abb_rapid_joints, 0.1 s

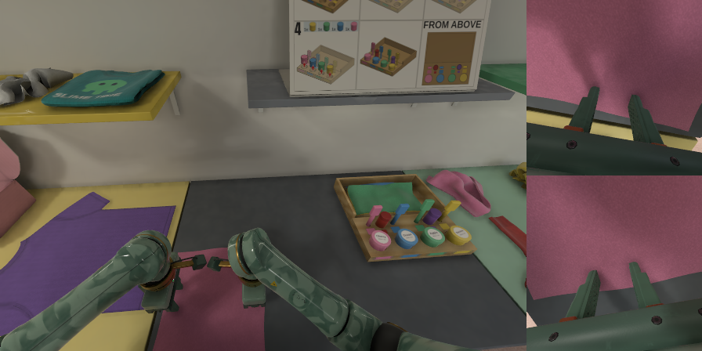R joints 21 4 -45 106 133 149 86, 349 -37 16, 0 0 -100, 99 -13 0, 39. L joints 35 33 -54 111 85 -124 3, 380 158 17, -1 0 -100, -99 13 1, 39. Torso joints 335. Base. Head -12 42. Camera 149 -17 598, 73 -16 -67, -21 -98 0
T_ROB_R: MoveAbsJ [21.3,3.6,-44.7,105.9,132.8,148.6,85.8], vmax, fine, tool0;
T_ROB_R: g_MoveTo 39.2;
T_ROB_L: MoveAbsJ [35.5,32.5,-54.5,110.8,85.5,-123.7,3.0], vmax, fine, tool0;
T_ROB_L: g_MoveTo 38.9;
Set_torso [335.2];
Set_base [0.0,0.0,0.0];
Set_head [-12.1,42.0];

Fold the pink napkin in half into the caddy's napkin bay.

T_ROB_R: MoveAbsJ [20.6,3.2,-44.3,105.6,132.6,147.4,86.0], vmax, fine, tool0;
T_ROB_L: MoveAbsJ [35.0,32.4,-54.4,110.2,84.2,-122.7,2.0], vmax, fine, tool0;
Set_base [-0.1,0.2,0.0];
